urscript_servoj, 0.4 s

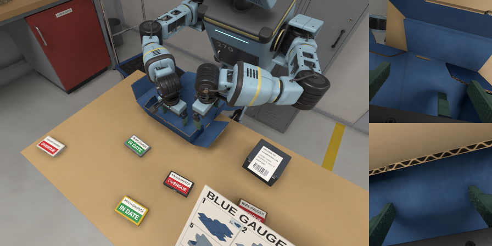R joints 121 7 -92 68 96 -91 -119, 557 -11 16, -13 0 -99, 0 -100 0, 103. L joints 129 27 -89 85 105 -101 -30, 527 130 108, -20 0 -98, 98 0 -20, 110. Torso joints 317. Base. Camera 993 371 712, -50 -37 -79, -62 78 3
servoj([2.1123, 0.1247, -1.6101, 1.1913, 1.6704, -1.5852, -2.0793]) # right
rq_move(15) # right
servoj([2.2513, 0.4731, -1.5454, 1.4906, 1.8384, -1.7554, -0.5223]) # left
rq_move(0) # left
set_torso([0.317])
set_base([0.000, 0.000, 0.0000])

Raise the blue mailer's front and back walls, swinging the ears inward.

servoj([2.0914, 0.1007, -1.6336, 1.1504, 1.6529, -1.5769, -2.0776]) # right
rq_move(13) # right
servoj([2.2245, 0.5132, -1.5398, 1.5893, 1.8510, -1.7418, -0.4644]) # left
set_base([0.000, 0.000, -0.0003])
